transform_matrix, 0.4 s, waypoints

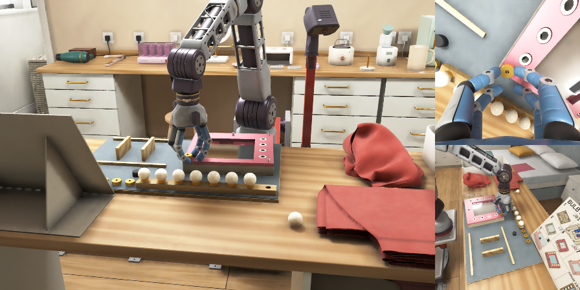R 765 -152 868, 0 0 -100, -62 79 0, 20, tips 19 -18 148, 18 18 147, -18 17 146, -18 -16 147. Base. Camera 1786 86 1314, -92 -15 -37, -15 99 -2
matrix: -0.788 -0.616 -0.005 0.765 -0.616 0.788 -0.005 -0.152 0.007 -0.001 -1.000 0.868; gripper: 0.020; thumb: 0.019 -0.018 0.148; index: 0.018 0.018 0.147; middle: -0.018 0.017 0.146; ring: -0.018 -0.016 0.147
base: 0.000 0.000 0.000

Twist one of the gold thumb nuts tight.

matrix: -0.964 0.266 -0.007 0.768 0.266 0.964 0.001 -0.169 0.007 0.000 -1.000 0.868; gripper: 0.003; thumb: 0.019 -0.002 0.140; index: 0.018 -0.002 0.138; middle: -0.018 -0.001 0.139; ring: -0.018 0.001 0.138
